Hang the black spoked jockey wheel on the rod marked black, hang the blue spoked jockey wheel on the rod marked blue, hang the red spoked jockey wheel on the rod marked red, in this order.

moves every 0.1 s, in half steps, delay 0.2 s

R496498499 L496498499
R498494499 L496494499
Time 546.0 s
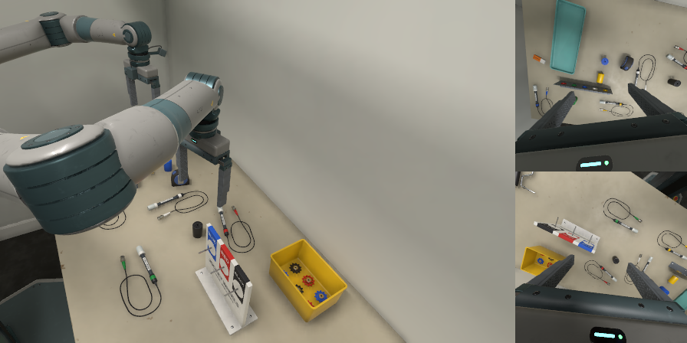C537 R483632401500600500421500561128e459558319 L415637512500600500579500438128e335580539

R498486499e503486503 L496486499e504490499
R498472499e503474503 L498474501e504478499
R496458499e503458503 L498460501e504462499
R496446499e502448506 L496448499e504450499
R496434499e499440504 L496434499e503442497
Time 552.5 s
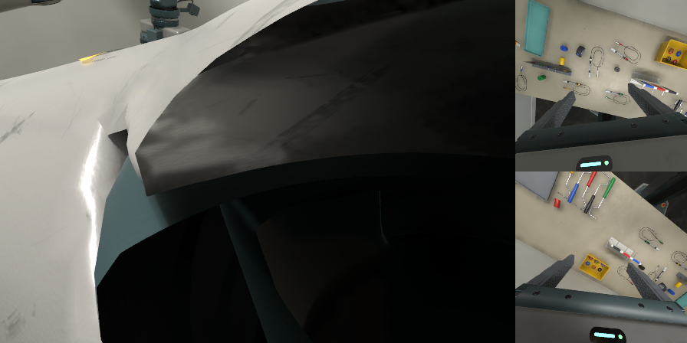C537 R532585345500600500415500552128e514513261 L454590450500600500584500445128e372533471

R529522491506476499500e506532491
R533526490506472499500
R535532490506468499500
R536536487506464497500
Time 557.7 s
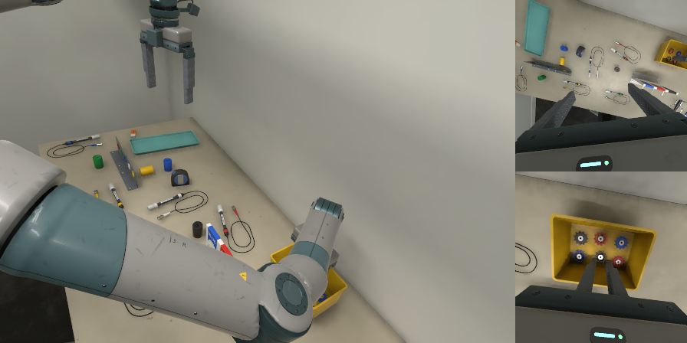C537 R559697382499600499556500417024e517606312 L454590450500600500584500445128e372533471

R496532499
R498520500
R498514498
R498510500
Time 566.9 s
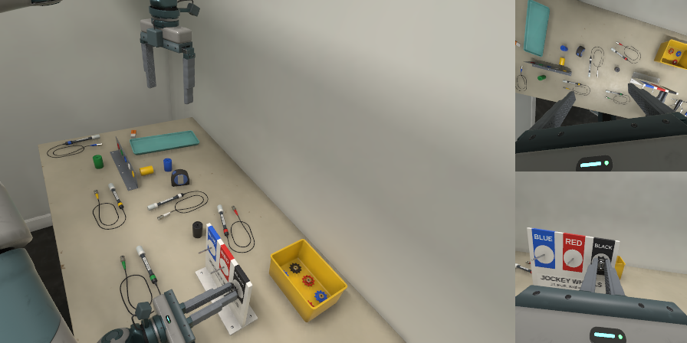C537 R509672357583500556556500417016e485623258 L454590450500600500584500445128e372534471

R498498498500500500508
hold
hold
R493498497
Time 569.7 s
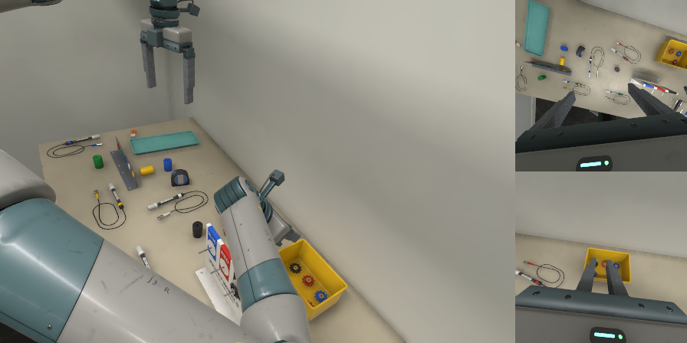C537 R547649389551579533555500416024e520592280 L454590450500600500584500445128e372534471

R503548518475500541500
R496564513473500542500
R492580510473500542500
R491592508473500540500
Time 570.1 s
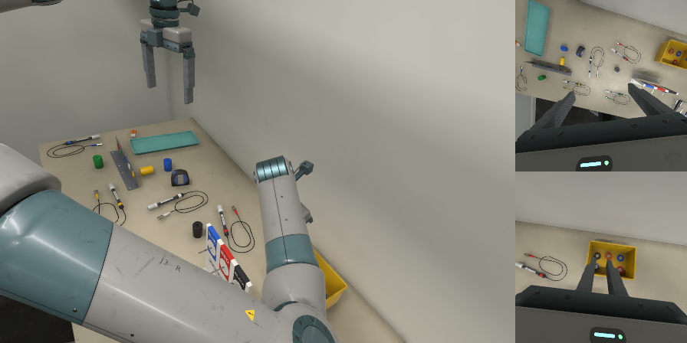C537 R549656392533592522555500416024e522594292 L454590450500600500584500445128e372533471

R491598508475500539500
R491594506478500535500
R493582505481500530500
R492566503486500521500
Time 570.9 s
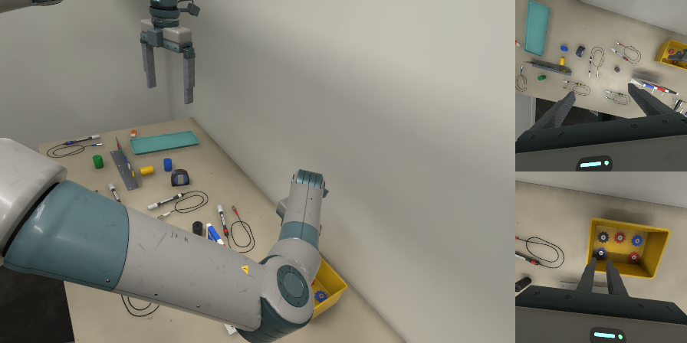C537 R548682394500600501555501416024e519603313 L454590450500600500584500445128e372533471

R498498498
hold
hold
R498510498
R500526500
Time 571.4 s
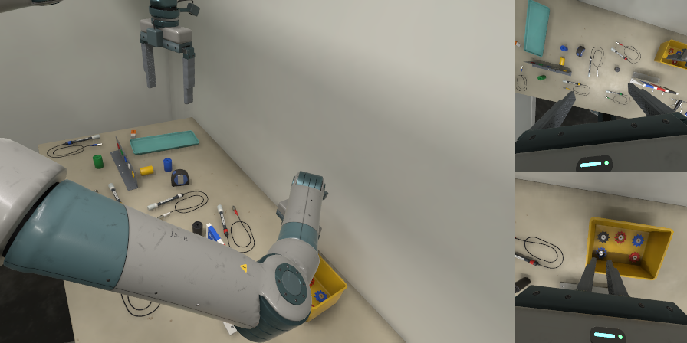C537 R548682394500600501555500416024e519603314 L454590450500600500584500445128e372533471

R500552500
R500572500
R498586498
R496588499
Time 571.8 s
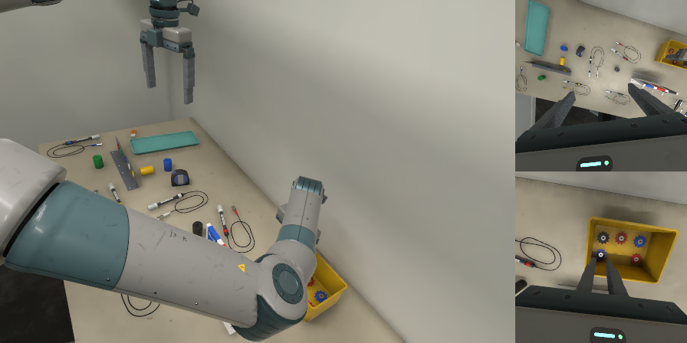C537 R549690394500600500555500416024e517606315 L454590450500600500584500445128e372533471

R498576498
R496558501
R498538498
R496524499
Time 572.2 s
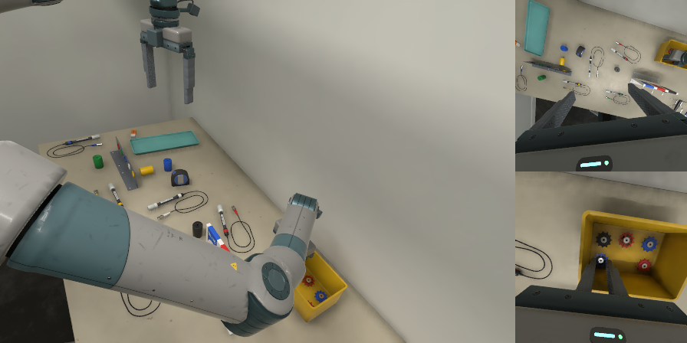C537 R548704394500600500555501416024e513611319 L454590450500600500584500445128e372533471

R498514498
R498508498
R498504498
hold
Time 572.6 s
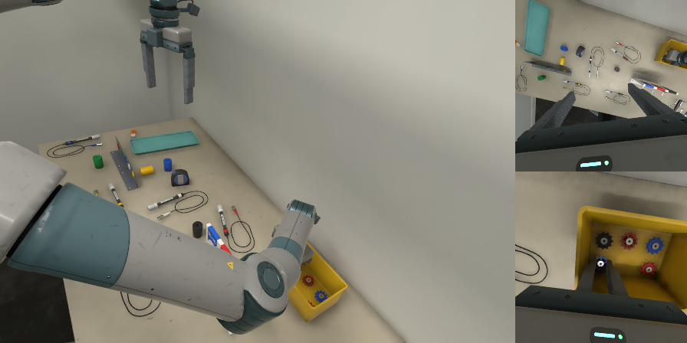C537 R548707394500600501555500416024e512612320 L454590450500600500584500445128e372533471

hold
hold
R498502498500500500496
hold
R498502498500500500496
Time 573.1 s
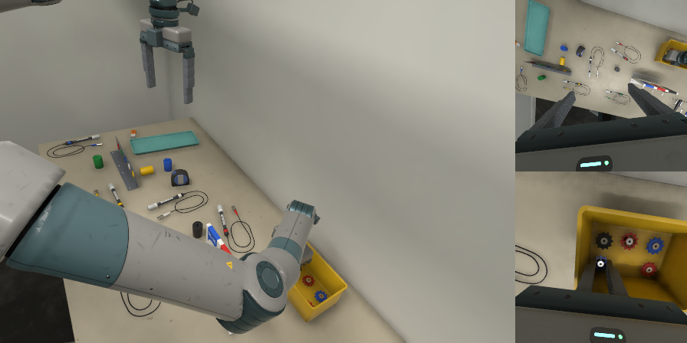C537 R548707394500600501555500416024e512612320 L454590450500600500584500445128e372533471

hold
R496502499500500500496
hold
R496502499500500500496
hold
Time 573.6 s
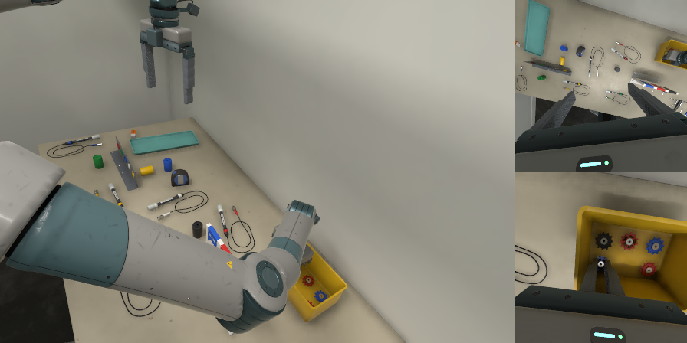C537 R548707394500600501555500416016e512612321 L454590450500600500584500445128e372534471

R498496498
R498486498
R500466498
R501440496500500498500
R505412495503500493500
R505388493510500486500
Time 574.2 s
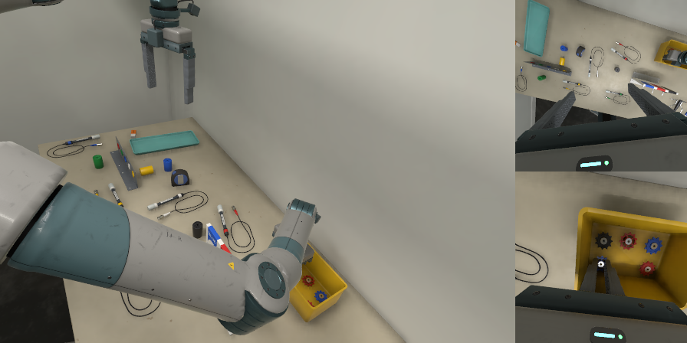C537 R549703394500600501555500416016e513611319 L454590450500600500584500445128e372533471

R505372495516500477500
R501364496521500470500
R496362501524500463500
R489362506527500460500
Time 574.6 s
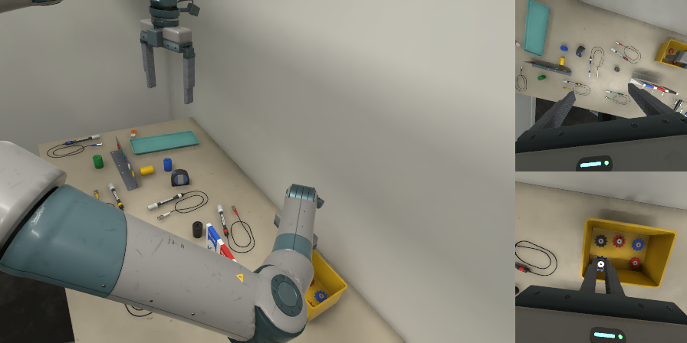C537 R550684393512599508555500416016e518604306 L454590450500600500584500445128e372533471

R481364510527500460500
R471366509527500460500
R458378506527500460500
R443396500527500458500
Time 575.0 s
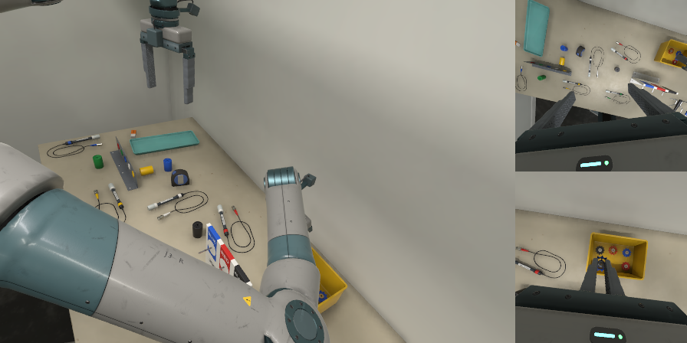C537 R547659394536590524555500416016e521596294 L454590450500600500584500445128e372534471

R428418493527500458500
R414438485527500458500
R405460481527500458500
R401476480529500458500
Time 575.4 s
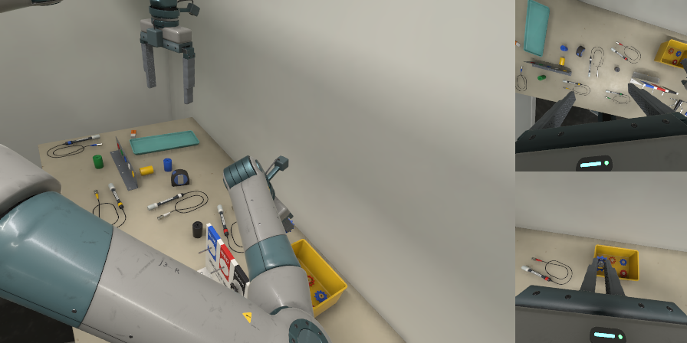C537 R538647393554577535555500416016e520595287 L454590450500600500584500445128e372534471

R398490478529500458500
R398496476529500458500
R398498476529500458500
R396498474529500458500
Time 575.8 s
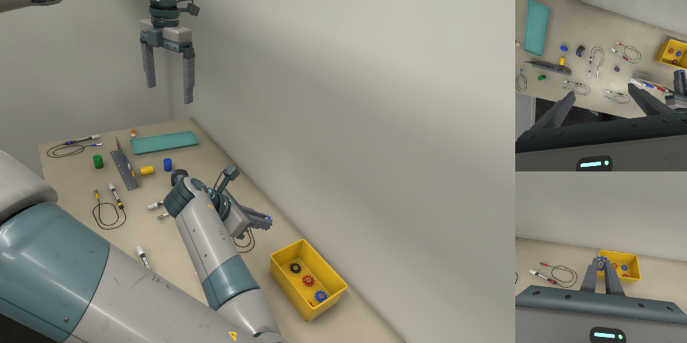C537 R520644389571553547555500417016e513606283 L454590450500600500584500445128e372534471

R396498474529500458500
R396498474527502456500
R396506476527502458500
R396520476525502459500
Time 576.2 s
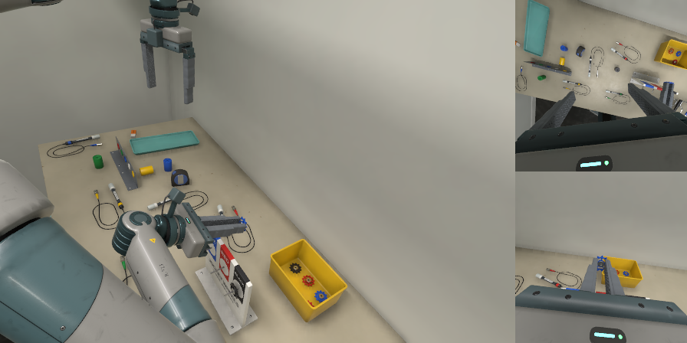C537 R506644386579531553555500417016e501620281 L454590450500600500584500445128e372534471

R398544474524500463500
R400568476519500470500
R409586480514498479500
R424598486
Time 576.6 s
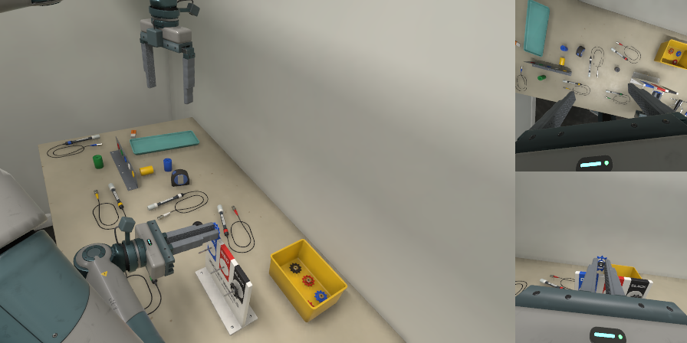C537 R490650382584506554554500416016e486633280 L454590450500600500584500445128e372534471

R444598492
R461592497500500498500
R478572504e471522520
R493546507
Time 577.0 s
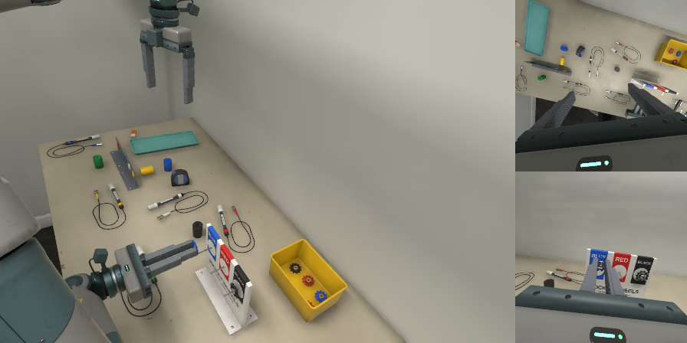C537 R480666380584500555555500416016e475640281 L454590450500600500584500445128e372534471

R506524509
R510510510
R510502508
hold
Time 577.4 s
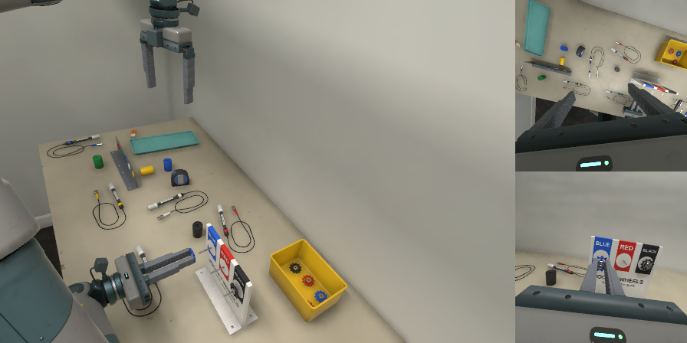C537 R480672382584500555555500416016e473642283 L454590450500600500584500445128e372534471

R502498502
hold
hold
hold
R500498500
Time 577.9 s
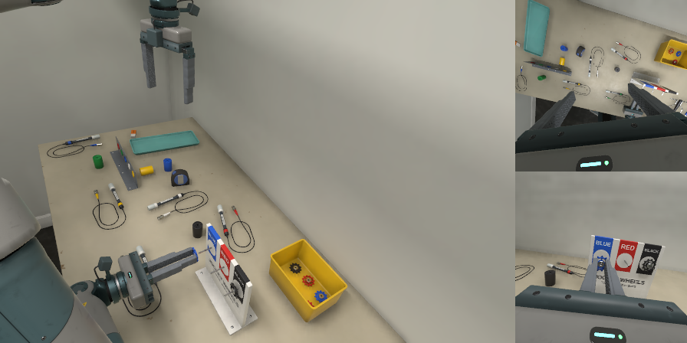C537 R481672382584500555555500416016e474642283 L454590450500600500584500445128e372534471

R504496501
R507496503
R509496504
R509498506
R509498506
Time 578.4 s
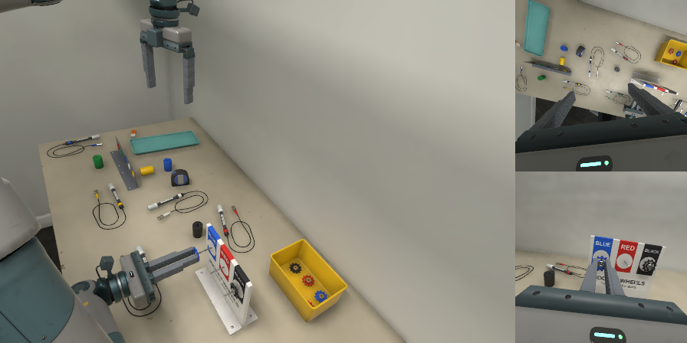C537 R482672383584500555555500416016e474641284 L454590450500600500584500445128e372534471

R509498506
R509498506
R509498506
R509498506
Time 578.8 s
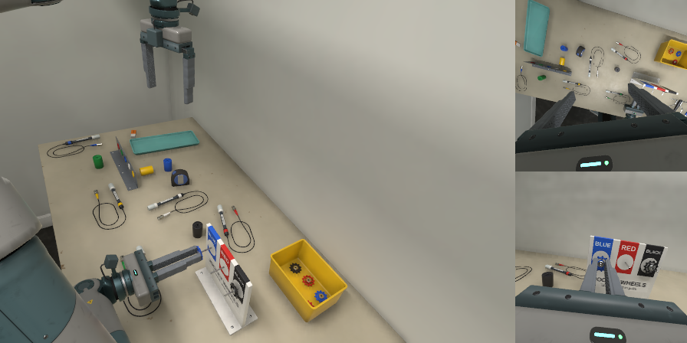C537 R484672384584500555555500416016e475641284 L454590450500600500584500445128e372534471

R509498506
R509498506
R509498506
R509498506
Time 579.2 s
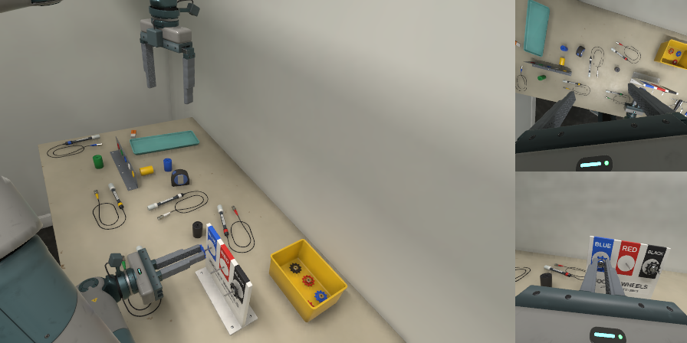C537 R486672385584500555555500416016e476641285 L454590450500600500584500445128e372534471

R509498506
R509498506
R510498508
R510498508
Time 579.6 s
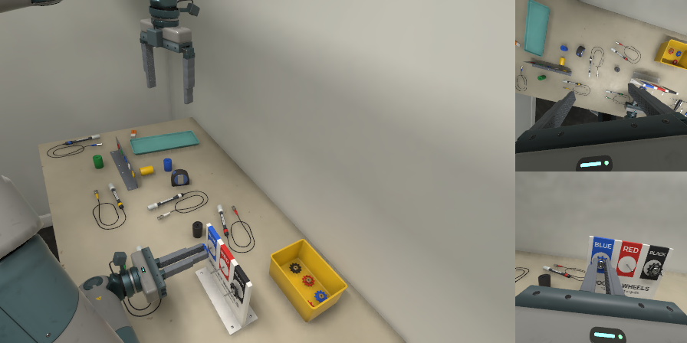C537 R488672386584500555555500416016e477640285 L454590450500600500584500445128e372534471

R507498507
hold
hold
hold
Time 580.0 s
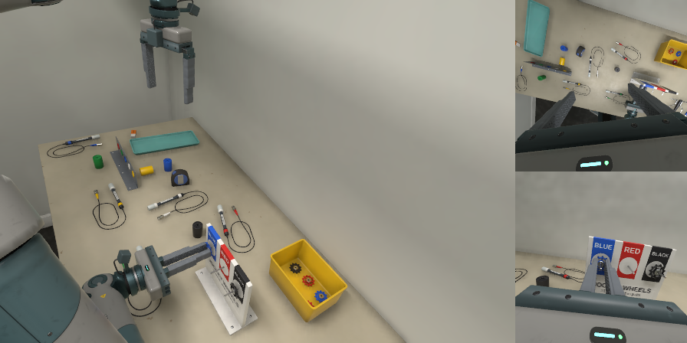C537 R490672388584500555555500416016e478640286 L454590450500600500584500445128e372534471

R498498498500500500510
R498498498500500500507
hold
hold
R496498499
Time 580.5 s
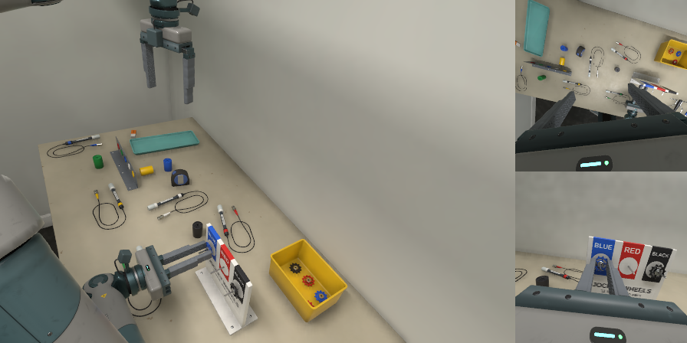C537 R490672388584500555555500416023e478640286 L454590450500600500584500445128e372534471

R491498496
R484496491
R475486484
R468472480
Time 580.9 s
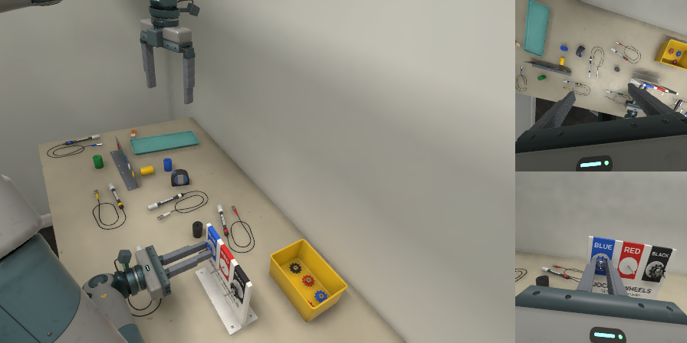C537 R489672387584500555555500416023e477640286 L454590450500600500584500445128e372534471

R465450476e504494487
R469432475501500504500
R485418483500500512500
R504412491498500523500
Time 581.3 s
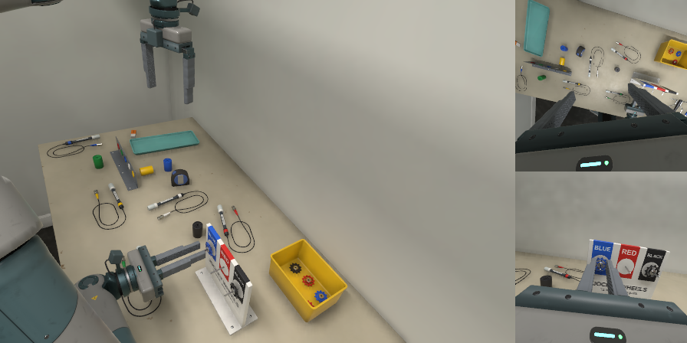C537 R485667384584501555555500416023e477640283 L454590450500600500584500445128e372534471

R533414500496502533500
R556424508495502542500
R578444516496504545500
R593466521496506545500e585438511
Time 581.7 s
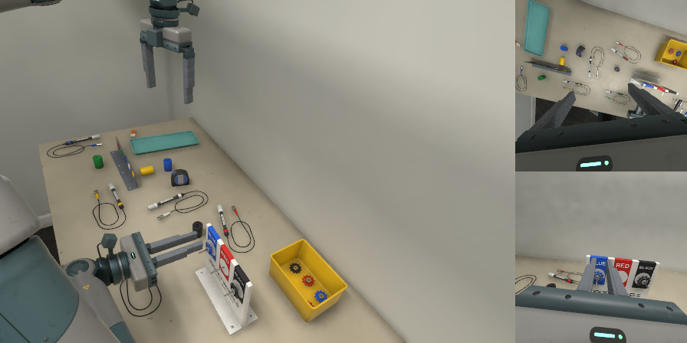C537 R486654383583514554554506416023e484635280 L454590450500600500584500445128e372534471

R604482524494506546500
R610490524493508548500
R613494526493508548500
R613494526493510548500
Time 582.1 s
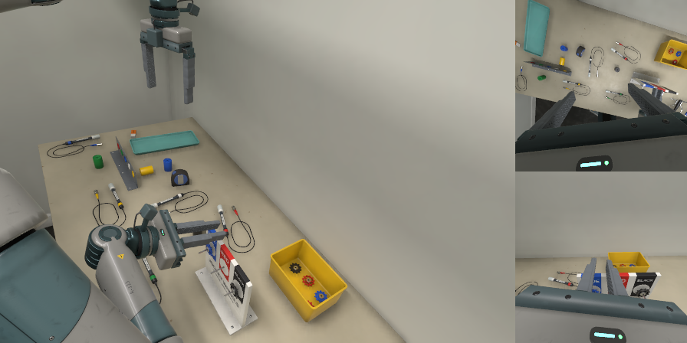C537 R505649387577539550547518414023e498623281 L454590450500600500584500445128e372534471

R612496524493512548500
R614494524491514549500
R614494524491514549500
R615494526490516547500
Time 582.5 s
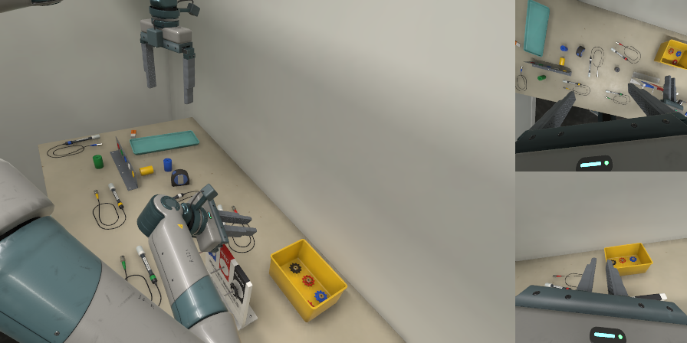C537 R522649391568558544537525410023e510610283 L454590450500600500584500445128e372534471

R615496526488516547500
R613500526488516547500
R608508521488518545500
R599522516488518545500
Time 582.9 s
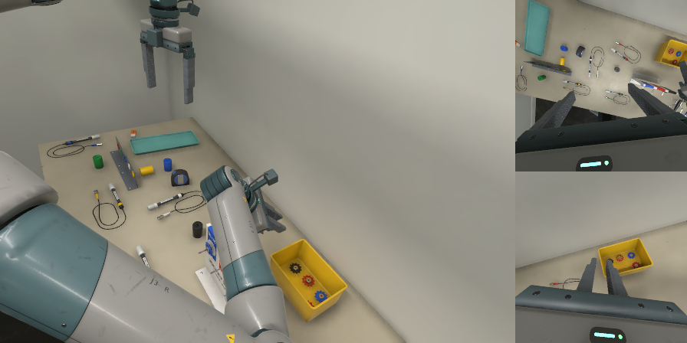C537 R542649395554577534521527406023e517601289 L454590450500600500584500445128e372534471

R587538508486520543500
R573554499485520541500
R557572488483520540500
R543586478483522540500
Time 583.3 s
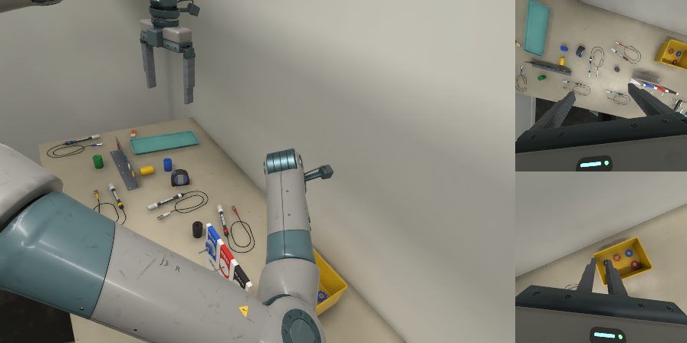C537 R559653397535591523504523403023e520599300 L454590450500600500584500445128e372533471

R529596472481522538500
R521598472480522536500
R513590473481518530500
R508576478484514523500
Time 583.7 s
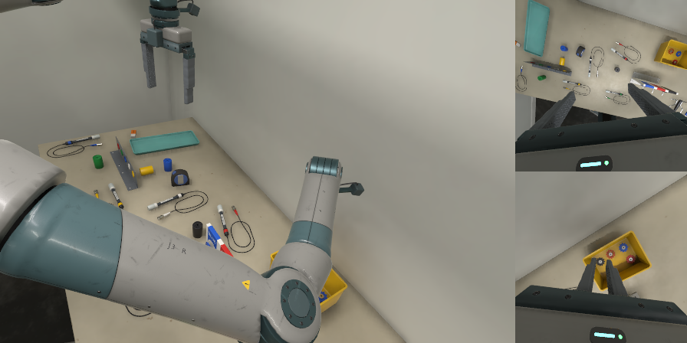C537 R567670394512599508486510401023e520601312 L454590450500600500584500445128e372533471

R505554483488510514500
R502536489493506507500
R499518494496504503500
hold
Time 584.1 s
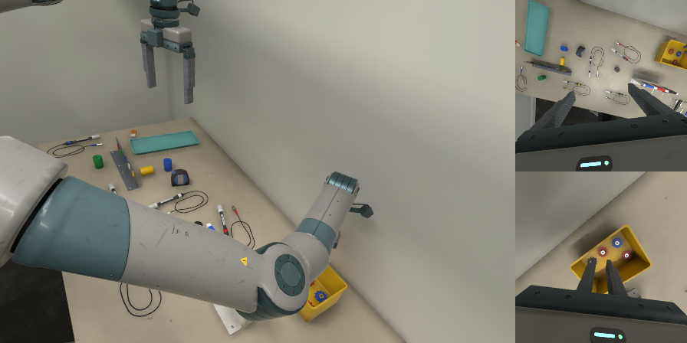C537 R569680391501600501479501402023e518603322 L454590450500600500584500445128e372533471

hold
hold
hold
hold
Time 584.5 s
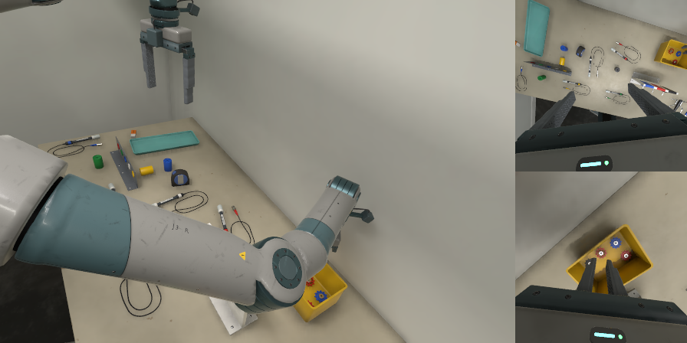C537 R569682391500600500478500402023e518603323 L454590450500600500584500445128e372533471

hold
hold
R498512498
R497528496
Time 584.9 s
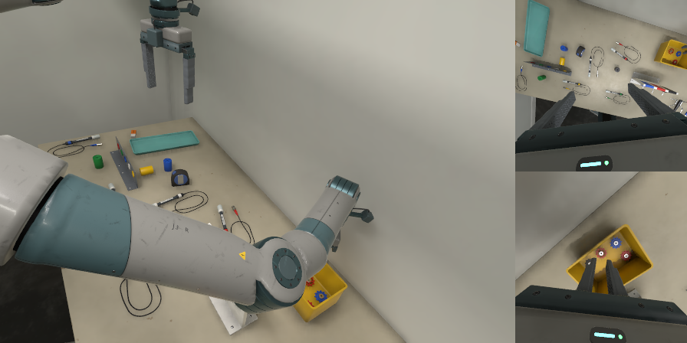C537 R569682391500600500478500402023e518603323 L454590450500600500584500445128e372533471

R495554497
R496572499
R496586499
R498588498
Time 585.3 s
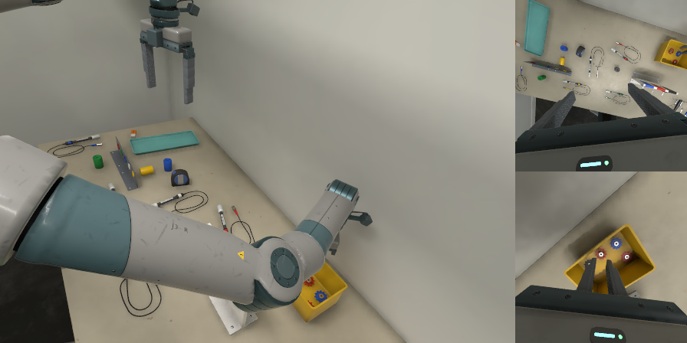C537 R569690391500600500478500402023e516605325 L454590450500600500584500445128e372533471

R498574498
R498556498
R496536499
R496522499
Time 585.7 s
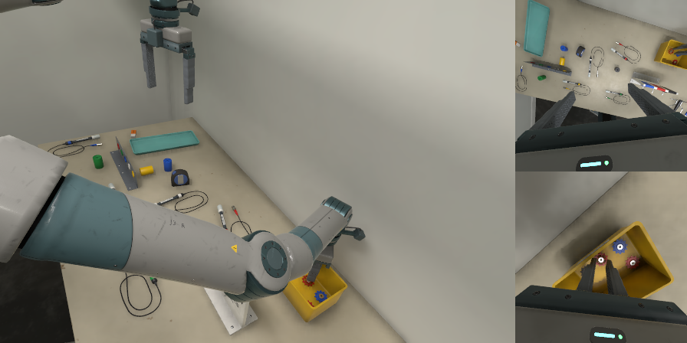C537 R569702391500600500478500402023e512609332 L454590450500600500584500445128e372533471

R496512499
R498508498
hold
hold
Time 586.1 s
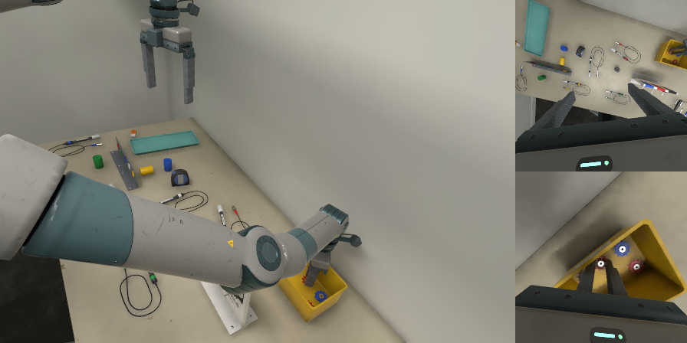C537 R569707391500600500478500402023e511609334 L454590450500600500584500445128e372533471

hold
R496502499
hold
hold
